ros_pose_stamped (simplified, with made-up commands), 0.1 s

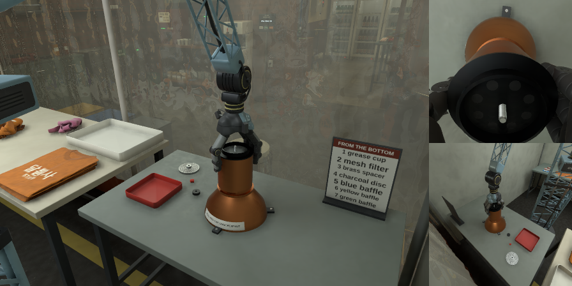R 485 -537 214, 1 0 -100, 70 -72 1, 114, tips 0 -68 176, 30 62 178, 0 68 178, -30 61 178. Camera -402 -689 693, 88 22 -42, 22 -97 -3
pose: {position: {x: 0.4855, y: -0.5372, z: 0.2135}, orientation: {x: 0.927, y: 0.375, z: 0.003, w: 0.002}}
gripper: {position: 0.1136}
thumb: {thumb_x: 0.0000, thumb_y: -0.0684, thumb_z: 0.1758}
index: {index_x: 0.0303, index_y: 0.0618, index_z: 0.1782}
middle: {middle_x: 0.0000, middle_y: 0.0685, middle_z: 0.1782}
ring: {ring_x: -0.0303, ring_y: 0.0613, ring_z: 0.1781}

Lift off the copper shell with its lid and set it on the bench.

pose: {position: {x: 0.4851, y: -0.5371, z: 0.2520}, orientation: {x: 0.927, y: 0.375, z: 0.003, w: 0.001}}
gripper: {position: 0.0990}
thumb: {thumb_x: 0.0000, thumb_y: -0.0408, thumb_z: 0.1753}
index: {index_x: 0.0303, index_y: 0.0462, index_z: 0.1779}
middle: {middle_x: 0.0000, middle_y: 0.0508, middle_z: 0.1789}
ring: {ring_x: -0.0303, ring_y: 0.0458, ring_z: 0.1779}
